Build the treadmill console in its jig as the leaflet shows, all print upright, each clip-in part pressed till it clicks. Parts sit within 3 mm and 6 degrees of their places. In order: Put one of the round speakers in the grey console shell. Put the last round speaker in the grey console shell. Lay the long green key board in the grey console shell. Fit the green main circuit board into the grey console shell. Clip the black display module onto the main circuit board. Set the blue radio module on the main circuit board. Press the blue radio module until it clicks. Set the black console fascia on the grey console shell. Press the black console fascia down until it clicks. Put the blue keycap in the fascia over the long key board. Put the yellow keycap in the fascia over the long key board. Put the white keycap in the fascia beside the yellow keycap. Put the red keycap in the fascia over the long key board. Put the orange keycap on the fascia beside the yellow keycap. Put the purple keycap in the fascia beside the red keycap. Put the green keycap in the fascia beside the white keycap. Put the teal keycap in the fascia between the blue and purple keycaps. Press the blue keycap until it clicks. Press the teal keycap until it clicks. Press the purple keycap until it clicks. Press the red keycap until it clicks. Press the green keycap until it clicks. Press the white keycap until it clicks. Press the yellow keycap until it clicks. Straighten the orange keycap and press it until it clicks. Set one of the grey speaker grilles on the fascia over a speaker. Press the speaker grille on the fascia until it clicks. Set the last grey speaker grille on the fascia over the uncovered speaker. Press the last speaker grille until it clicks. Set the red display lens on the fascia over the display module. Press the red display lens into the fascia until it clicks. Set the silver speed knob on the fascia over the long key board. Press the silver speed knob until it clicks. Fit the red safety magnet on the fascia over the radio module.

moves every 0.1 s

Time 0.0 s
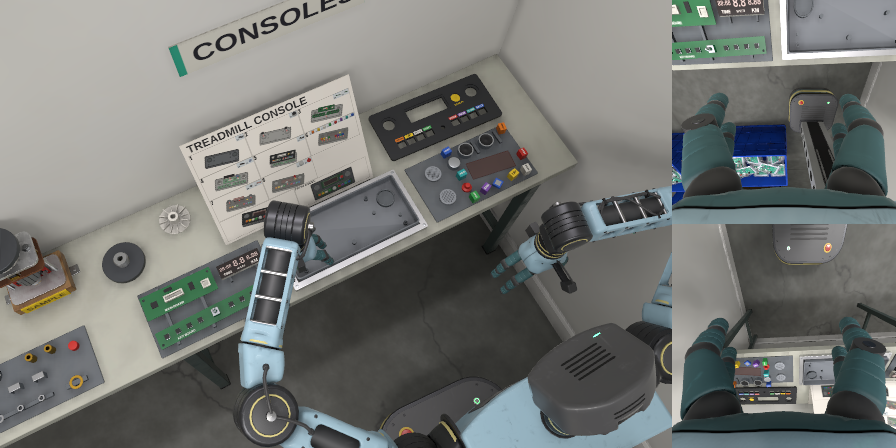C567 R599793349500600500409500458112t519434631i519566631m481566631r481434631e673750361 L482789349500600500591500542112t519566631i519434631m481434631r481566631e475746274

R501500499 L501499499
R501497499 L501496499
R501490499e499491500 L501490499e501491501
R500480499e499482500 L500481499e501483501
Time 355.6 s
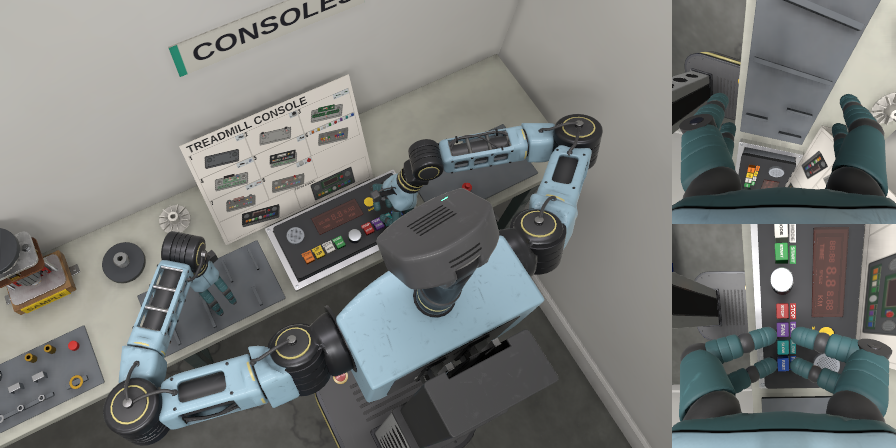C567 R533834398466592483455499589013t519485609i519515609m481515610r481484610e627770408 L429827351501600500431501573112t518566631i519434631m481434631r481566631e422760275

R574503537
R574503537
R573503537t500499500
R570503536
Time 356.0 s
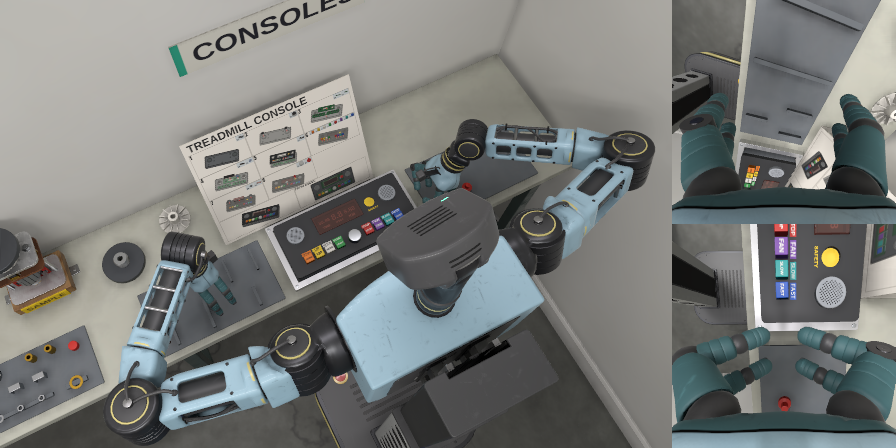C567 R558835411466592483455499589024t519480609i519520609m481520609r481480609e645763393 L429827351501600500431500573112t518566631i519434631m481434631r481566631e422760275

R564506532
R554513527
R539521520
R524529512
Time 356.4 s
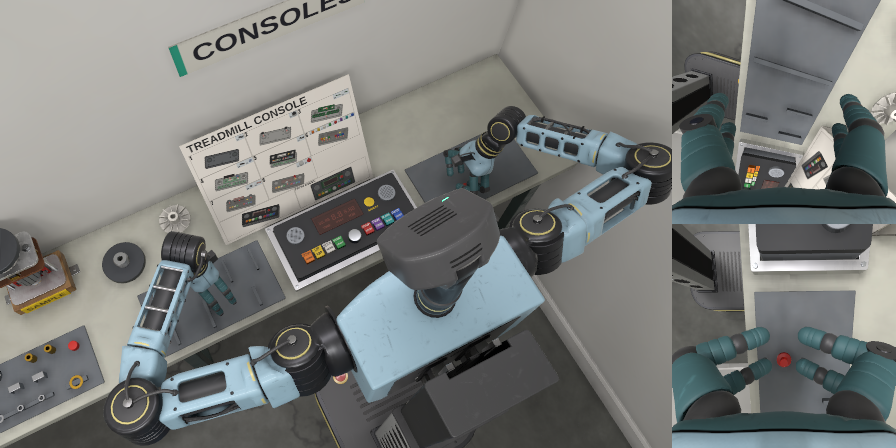C567 R577839421466592483455500589024t519480609i519520609m481520609r481480609e651759386 L429827351501600500431500573112t518566631i519434631m481434631r481566631e422760276

R511529505
R504525501
R501516499
hold
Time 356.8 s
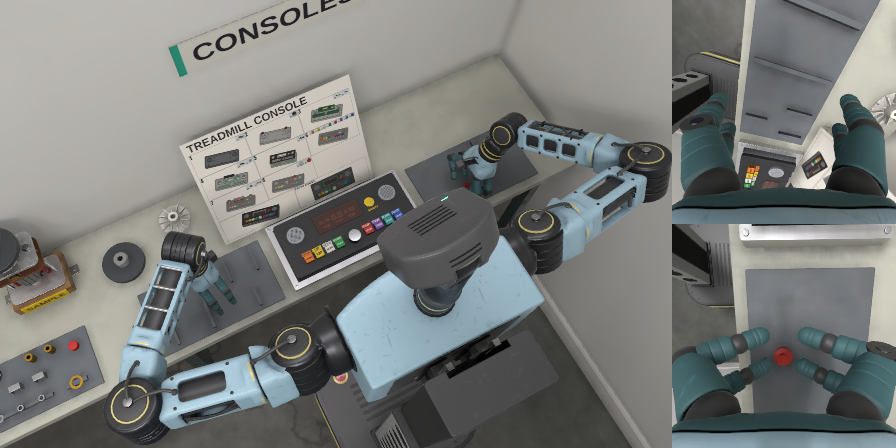C567 R580848423466592483454500589024t519480609i519520609m481520609r481480609e650761387 L429827351500600500431500573112t518566631i519434631m481434631r481566631e422760276

hold
hold
hold
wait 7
R500506500
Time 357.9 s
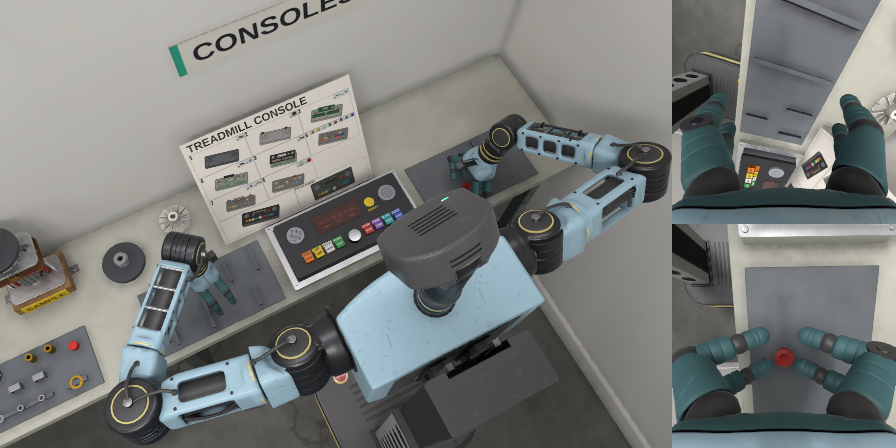C567 R580849423466593483455500589024t519480609i519520609m481520609r481480609e650761388 L429827351500600500431500573112t518566631i519434631m481434631r481566631e422760276

R500512500
R500516500
R500515499
hold
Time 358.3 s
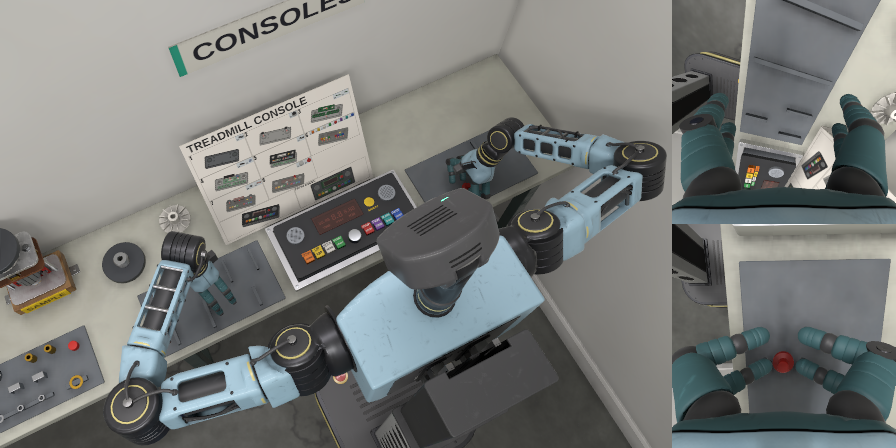C567 R580853423466593483455500589024t519480609i519520609m481520609r481480609e648763389 L429827351500600500431500573112t518566631i519434631m481434631r481566631e422760276

R501504499t500505500i500495500m500495500r500505500
hold
Rt500505500r500505500
Rt500505500i500495500m500495500r500505500
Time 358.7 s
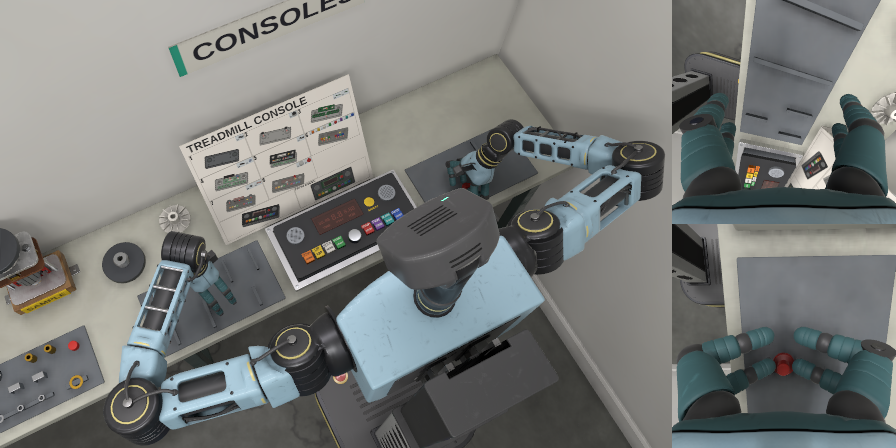C567 R580854423466593483455500589015t519485609i519516609m481516609r481484609e648763389 L429827351500600500431500573112t518566631i519434631m481434631r481566631e422760276

Rt500502499i500497499m500497499r500503498
Rt500507495i500489493m500489493r500511492
Rt500502498i500497498m500496498r500504497
Rt500506496i500491494m500491494r500510494
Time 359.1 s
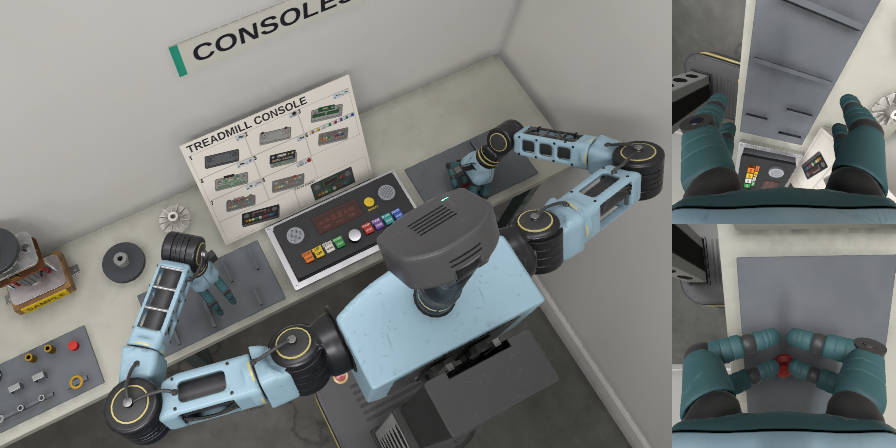C567 R580854423466593483455500589003t519490606i519509605m481512607r481488607e648763389 L429827351500600500431500573112t518566631i519434631m481434631r481566631e422760276

R500497499t500507496i500491493m500487490r500514490
R500486500t500505497i500493495m500488492r500512492
R499473500t500496504i500506506m500500502r500500502
R496460499r500499503
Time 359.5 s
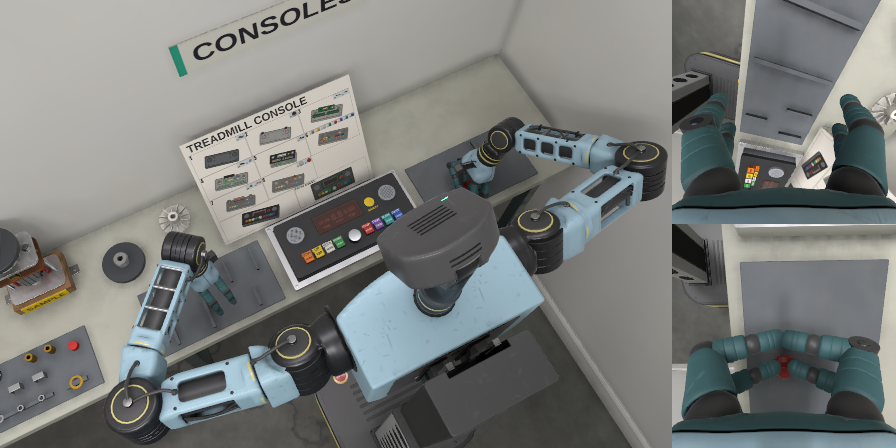C567 R580850423466593483455500589000t519493605i519505604m481511608r481489608e649762388 L429827351500600500431501573112t518566631i519434631m481434631r481566631e422760276

R489455496
R469461492m500499501
R447472487m500499500
R430482484e472515535
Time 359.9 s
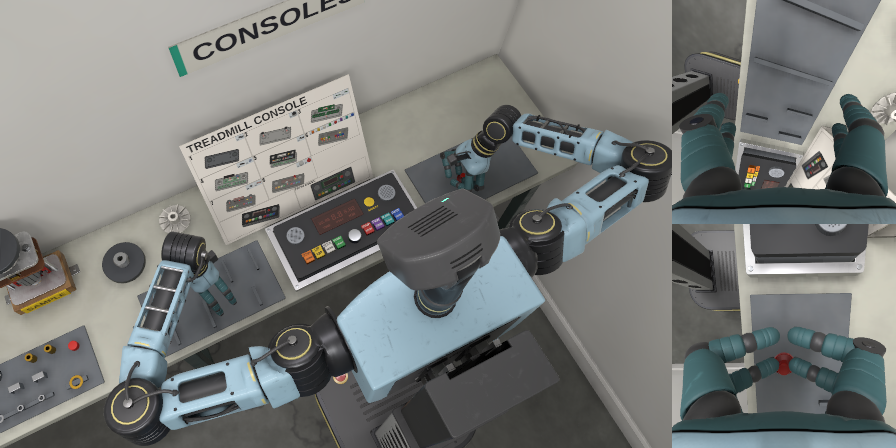C567 R571837421466593483455500589007t519489609i519511609m481513611r481487611e649761389 L429827351500600500431500573112t518566631i519434631m481434631r481566631e422760276

R422487482r500502499e462515542
R420489482m500498499e453516544
R421490481m500498498e446516542
R423491482r500503498e442515538
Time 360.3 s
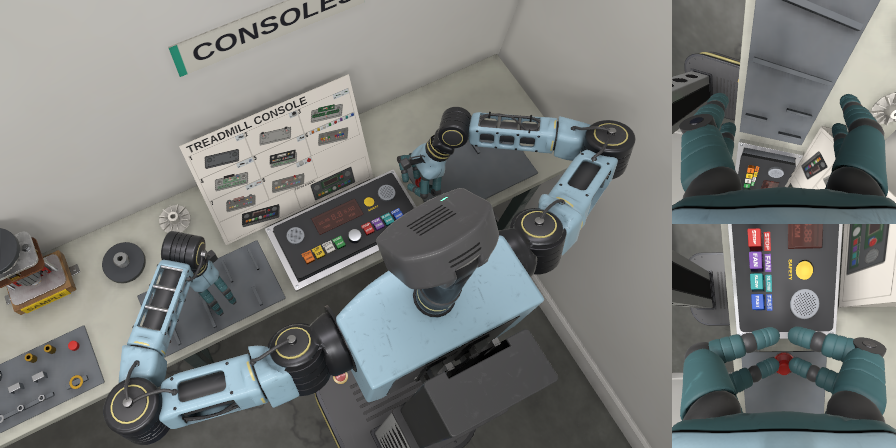C567 R544833415467593483454500589007t519489609i519511609m481513610r481487610e634767404 L429827351500600500431500573112t518566631i519434631m481434631r481566631e422760276

R427493483
R438501485m500498498
R450511487r500503498
R468523492m500497498
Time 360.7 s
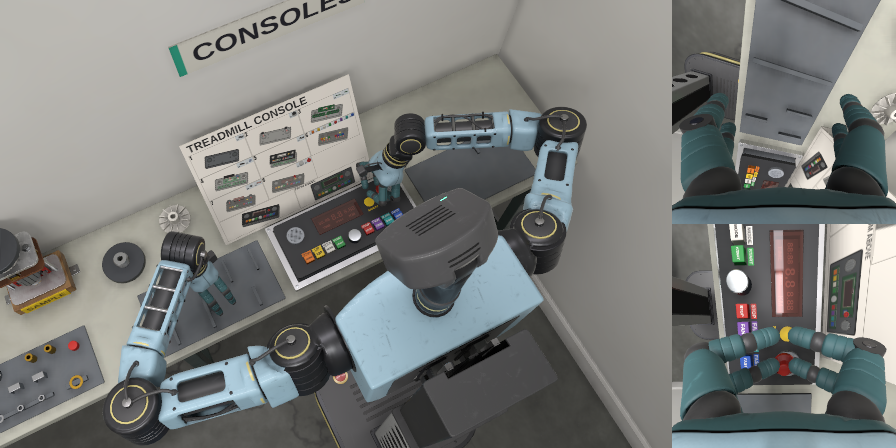C567 R523832411467593483454500589007t519489609i519511609m481512610r481488610e614771413 L429827351500600500431501573112t518566631i519434631m481434631r481566631e422760275

R484530495r500503498
R496529498
R501522500m500497498r500503498
R502513500
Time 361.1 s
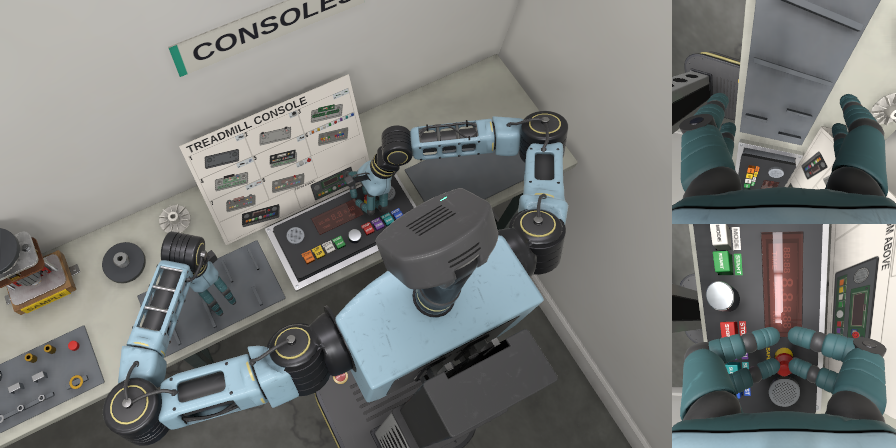C567 R516842409467593483454500589007t519489609i519511609m481512609r481488610e610776414 L429827351501600500431500573112t518566631i519434631m481434631r481566631e422760275

hold
Rr500503498
Rm500496498r500503497
hold
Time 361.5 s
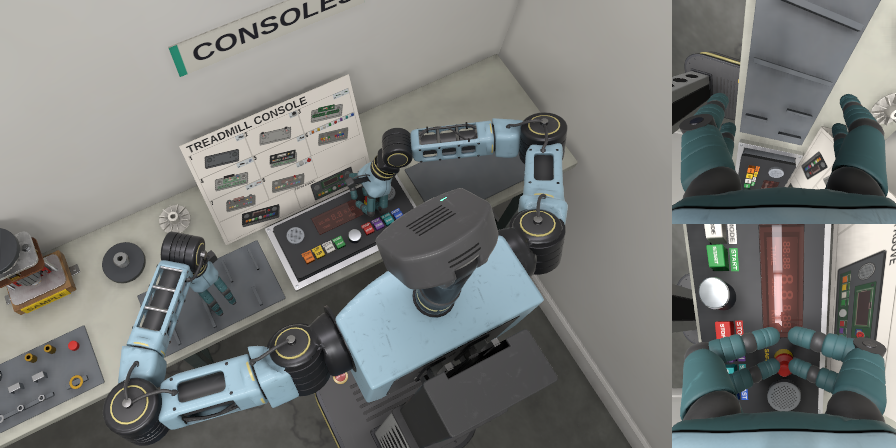C567 R516844409466593483455500589007t519489609i519511609m481512609r481488609e610777413 L429827351501600500431501573112t518566631i519434631m481434631r481566631e422760275

hold
hold
hold
R500501499
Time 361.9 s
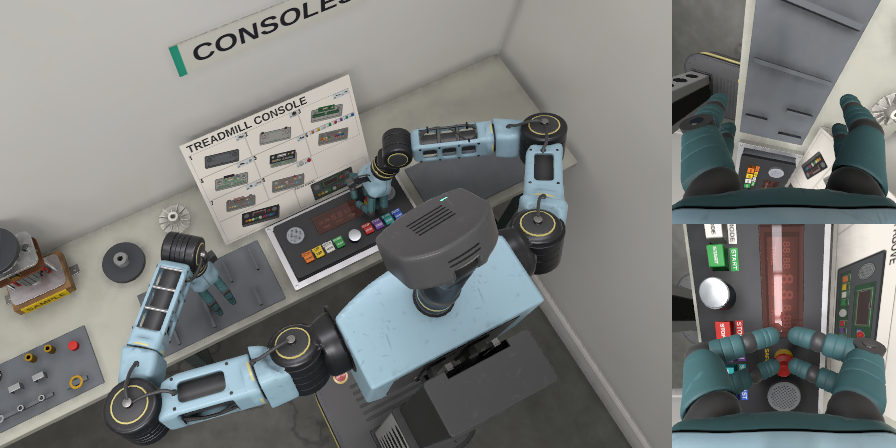C567 R516844409466593483455500589007t519489609i519511609m481512609r481488609e610777413 L429827351501600500431501573112t518566631i519434631m481434631r481566631e422760275

R500502499r500504498
R499503498
R500504498
R500505498
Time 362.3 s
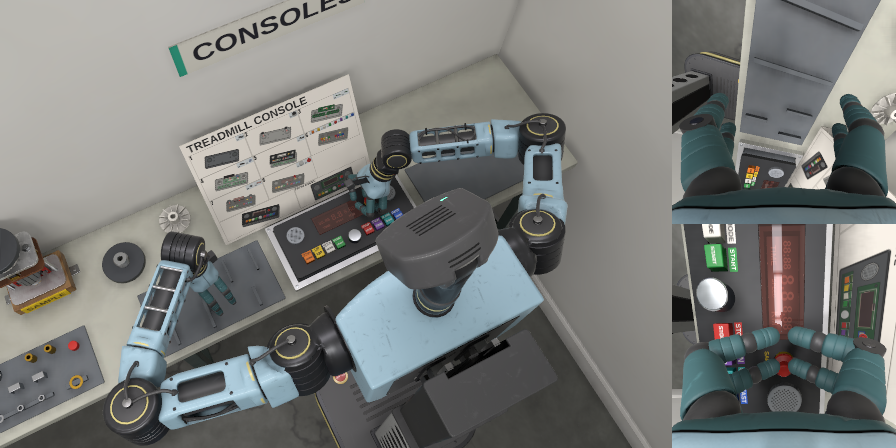C567 R516845409466593483455500589007t519489609i519511609m481512609r481488609e609777413 L429827351501600500431501573112t518566631i519434631m481434631r481566631e422760275

R501507499
hold
hold
hold
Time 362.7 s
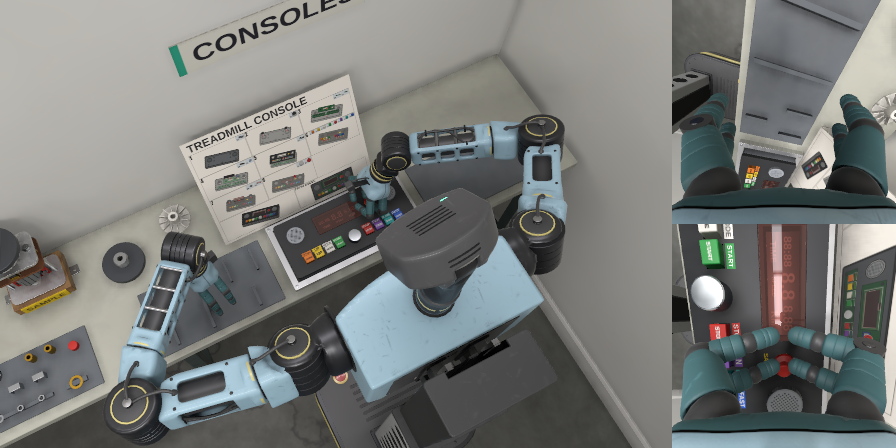C567 R516847409466593483455500589007t519489609i519511609m481512609r481488609e609778413 L429827351501600500431500573112t518566631i519434631m481434631r481566631e422760275

hold
Rr500504499
hold
Rm500496498
Rm500496497
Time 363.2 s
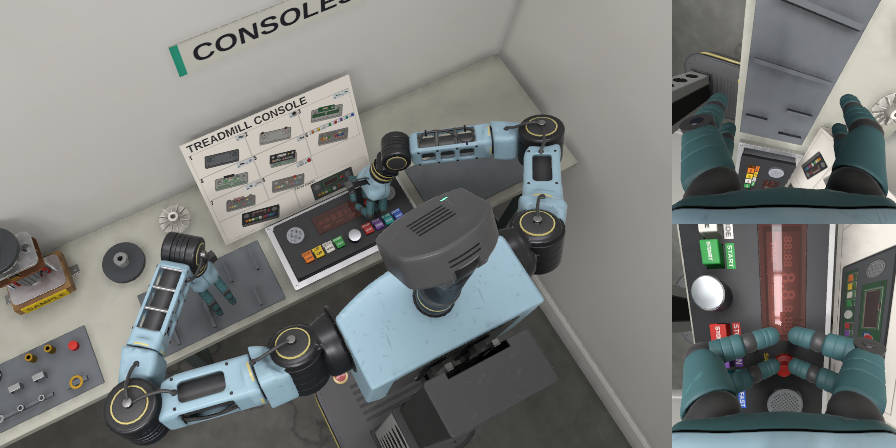C567 R516847409466593483455500589007t519489609i519511609m481512609r481488609e609778413 L429827351501600500431500573112t518566631i519434631m481434631r481566631e422760275

Rr500504498
hold
hold
R500505500
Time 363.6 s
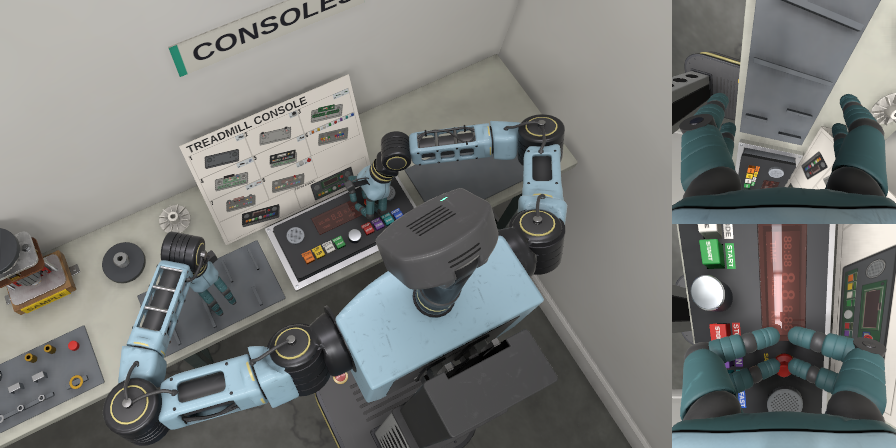C567 R516847409466593483455500589007t519489609i519511609m481512609r481488609e609778413 L429827351501600500431501573112t518566631i519434631m481434631r481566631e422760275

R500510500e497502500
R501513500m500496498r500504498e496502500
R501515500
Rm500496500
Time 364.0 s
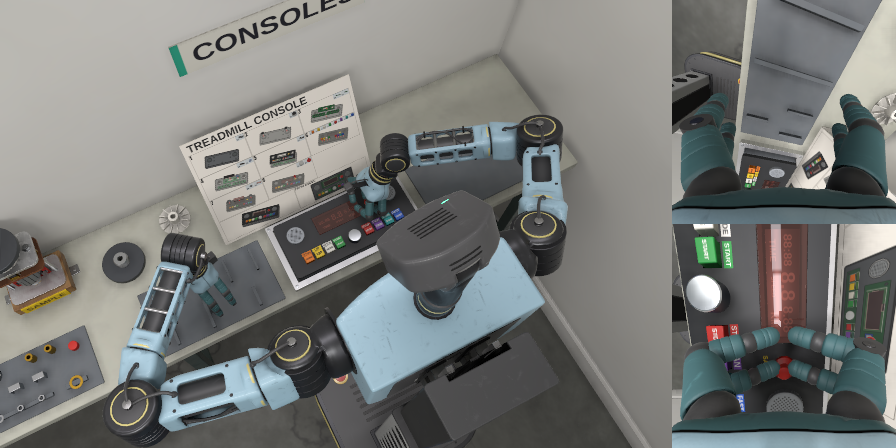C567 R516848409467593484455499589007t519489609i519511609m481512606r481488606e608778413 L429827350501600500431500573112t518566631i519434631m481434631r481566631e422760276

Rr500505501
Rm500496503r500505503
hold
Rm500496504r500505504
R502511500r500505504
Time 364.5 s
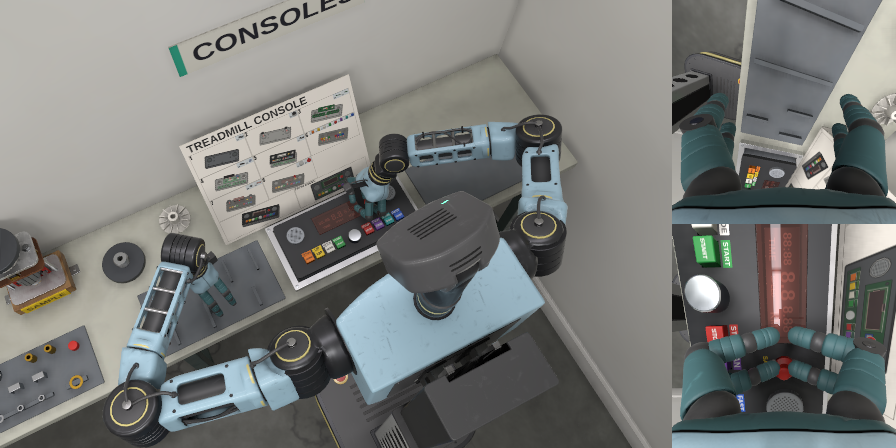C567 R516848409468593485455499589007t519489609i519511609m481512606r481488606e607778414 L429827350501600500431500573112t518566631i519434631m481434631r481566631e422760276

R502505500m500495505r500505505
R502498500r500505505
R502497500m500495504
Rt500496501i500504500m500500503r500501503
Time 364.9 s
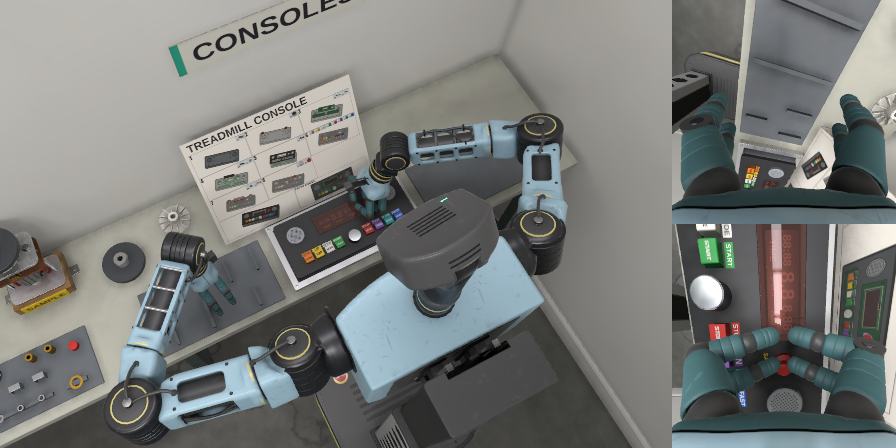C567 R516846409467593484455500589007t519489609i519511609m481511612r481488612e608777414 L429828351501600500431501573112t518566631i519434631m481434631r481566631e422760276

Rm500501501r500500501
Rt500497500m500502499r500500499
R500502499r500499499
Rm500502498r500498498
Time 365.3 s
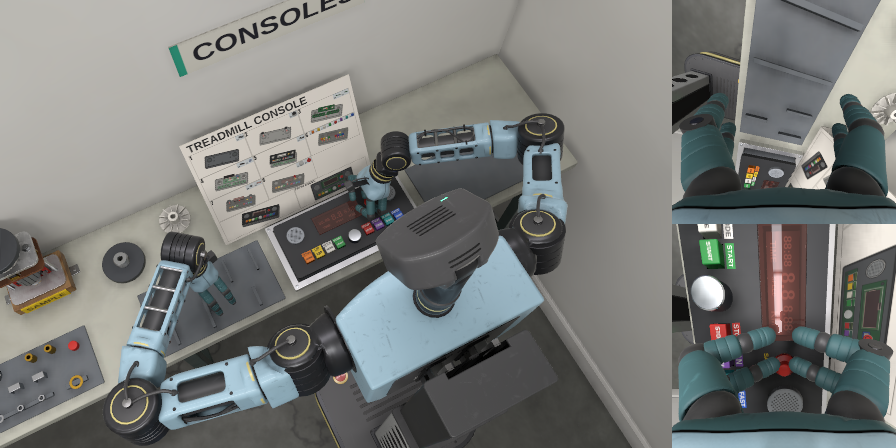C567 R516847409467593483455500589014t519485609i519515609m481513611r481488611e608777414 L429827351501600500431500573112t518566631i519434631m481434631r481566631e422760276

Rm500502498
Rt500497500i500503500m500505498r500495499
R501497500r500494499
R501494500t500495500i500504500m500505499r500493499
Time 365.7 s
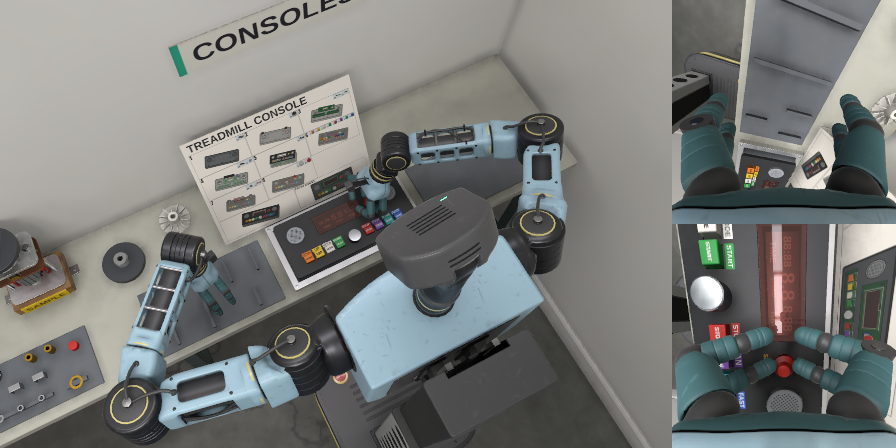C567 R516846409466593483455500589019t519483609i519517609m481517609r481483610e609777413 L429827351501600500431501573112t518566631i519434631m481434631r481566631e422760275

Rr500496499
R501497499
hold
Rm500501500
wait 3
R501498500
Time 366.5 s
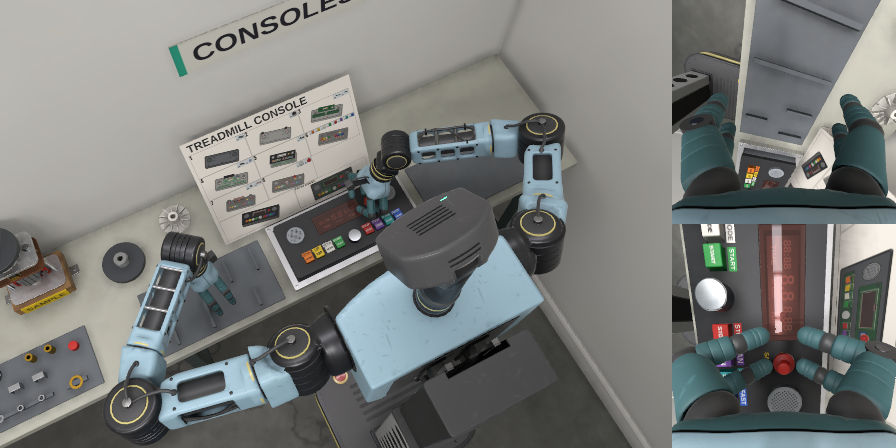C567 R516845409466593483455500589024t519480609i519519610m481520609r481480609e609777414 L429827351501600500431501573112t518566631i519434631m481434631r481566631e422760275

R501488499
R500477499
R497466497501503498500
R491460495502507496500
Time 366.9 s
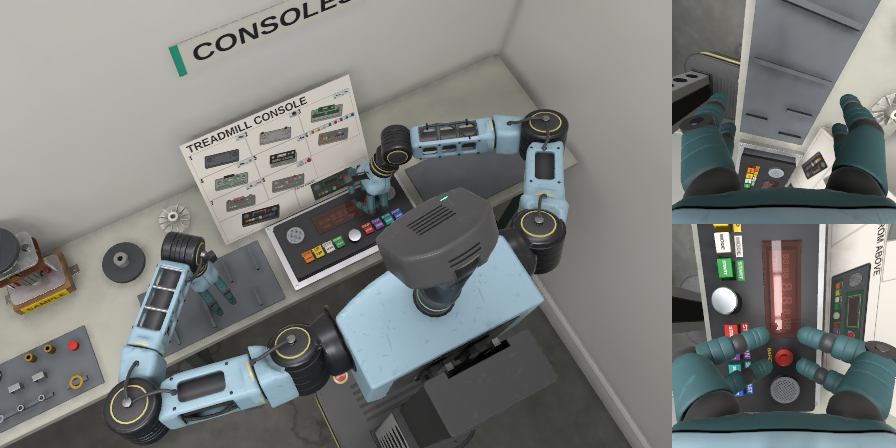C567 R515837408467593484456500590024t519480609i519519610m481520609r481480609e609775414 L429827351501600500431501573112t518566631i519434631m481434631r481566631e422760275

R480459489504514491500
R469461484505520487500t500495501i500506500m500505501r500495501e447481511
R462466480505524483500t500484510i500518510m500518511r500482511e432477509
R460469480504525482500t500476519i500525521m500525521r500475521
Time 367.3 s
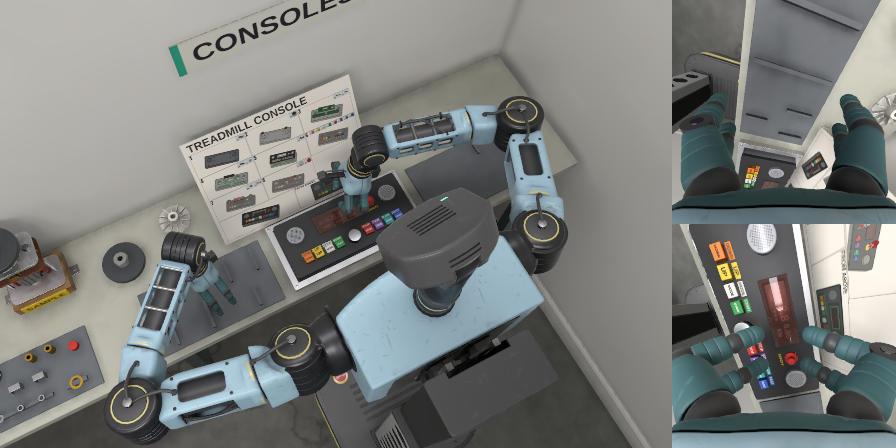C567 R505825404480598495478500598041t519471615i519528614m481528614r481472614e595768418 L429827351500600500431501573112t518566631i519434631m481434631r481566631e422760275

R464473482503523483500t500464520i500537520m500537520r500462520
R470476484502520486500t500468513i500534513m500533513r500466513
R478482488501515489500r500477504
R484486491501511492500t500491500
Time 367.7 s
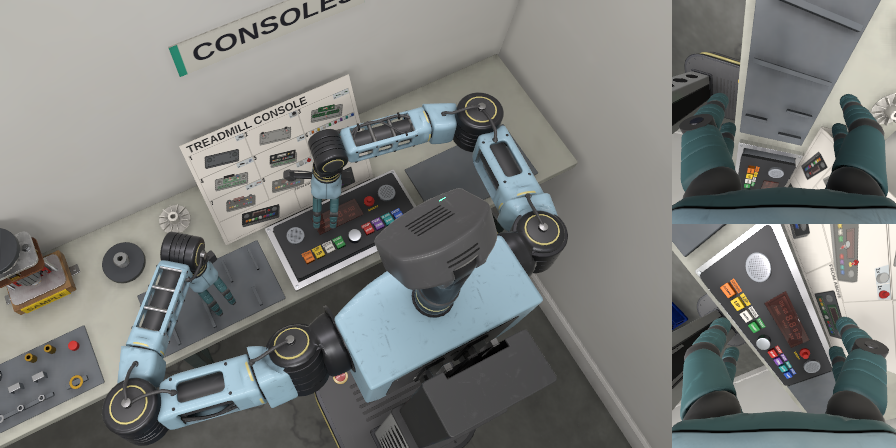C567 R494817399497600500501500600112t519435632i519564631m481564631r481436631e573762416 L429827351501600500431501573112t518566631i519434631m481434631r481566631e422760275

R492492494
R497496497500503499500
hold
hold
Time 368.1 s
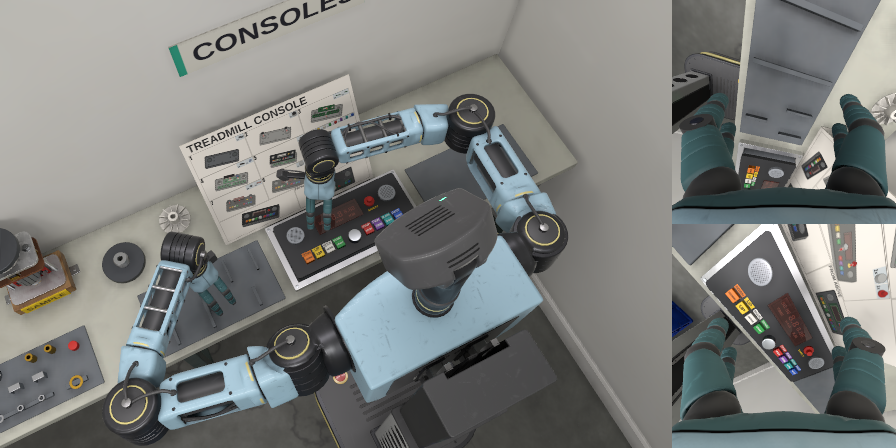C567 R493815398500600500505500600112t519434631i519567631m481566631r481435631e568761414 L429827351501600500431500573112t518566631i519434631m481434631r481566631e422760275

R501500500500500500500
hold
hold
hold
hold
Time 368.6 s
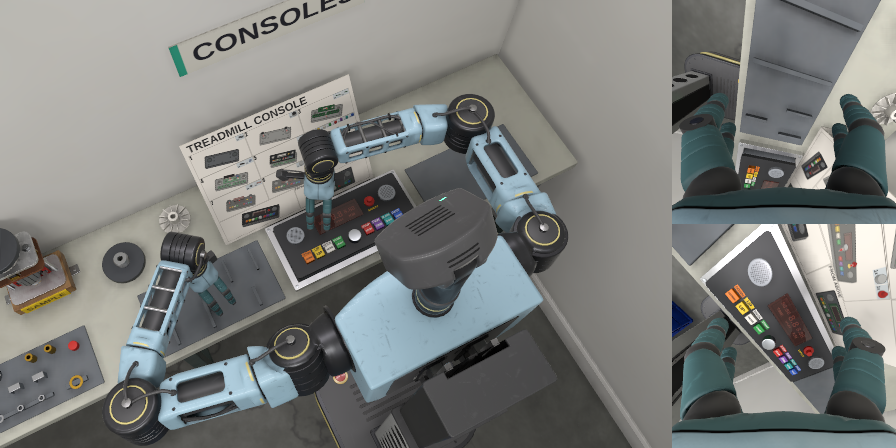C567 R493815398500600500505500600112t519434631i519567631m481566631r481435631e568761414 L429827351501600500431501573112t518566631i519434631m481434631r481566631e422760275

hold
hold
R503500500
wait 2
R502499499
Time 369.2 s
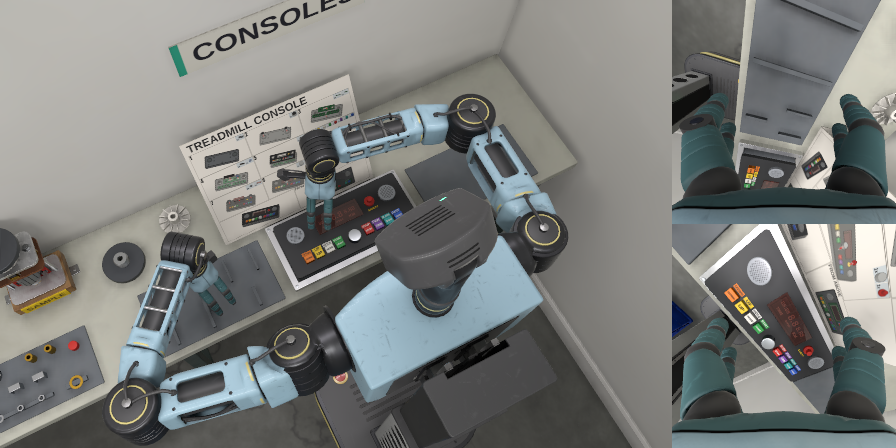C567 R493816398500600500505500600112t519434631i519567631m481566631r481435631e568761414 L429827351501600500431501573112t518566631i519434631m481434631r481566631e422760275

hold
hold
hold
hold
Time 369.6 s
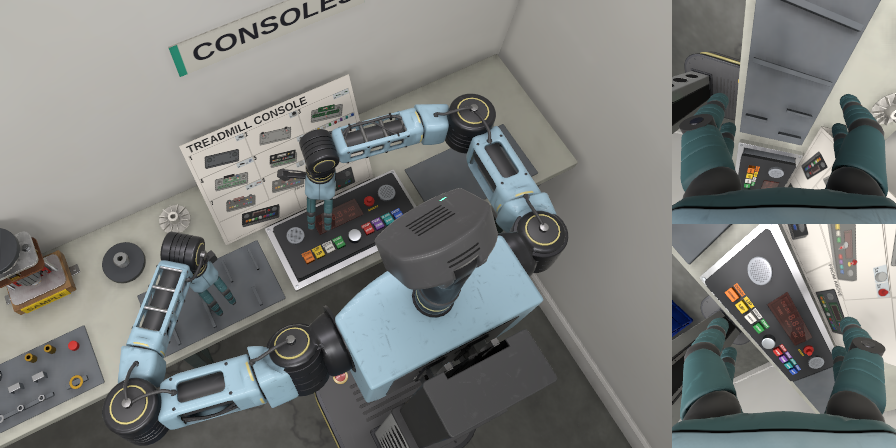C567 R493815398500600500505500600112t519434631i519567631m481566631r481435631e568761414 L429827351501600500431501573112t518566631i519434631m481434631r481566631e422760275

hold
hold
hold
hold
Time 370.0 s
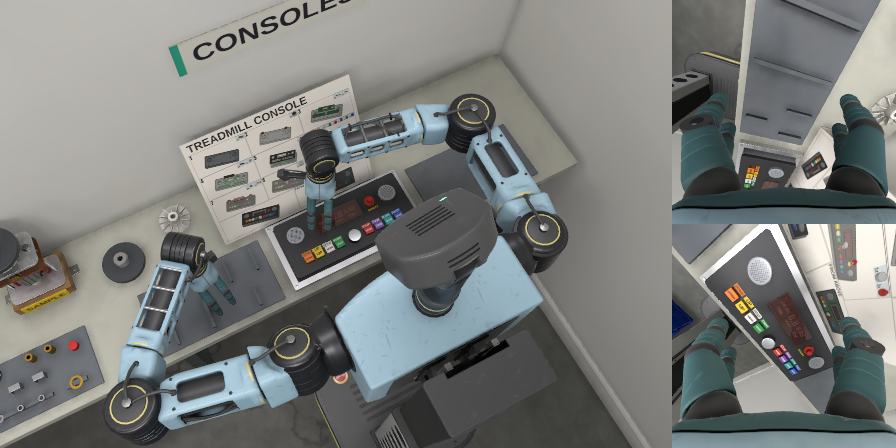C567 R493815398500600500505500600112t519434631i519567631m481566631r481435631e568761414 L429827351501600500431501573112t518566631i519434631m481434631r481566631e422760275

done
